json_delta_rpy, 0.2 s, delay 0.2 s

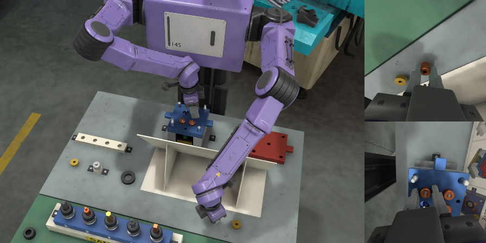R 192 25 931, -4 17 -99, 97 25 0, 30. L 552 169 849, -12 12 -99, -72 -69 0, 21. Base. Camera 1103 201 1975, -62 -15 -77, -24 97 0

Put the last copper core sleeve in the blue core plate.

{"right": {"position": {"x": 11.3, "y": -11.8, "z": 24.9}, "rotation": {"roll": -1.0, "pitch": -0.2, "yaw": -1.7}}, "left": {"grip": 0.00}}
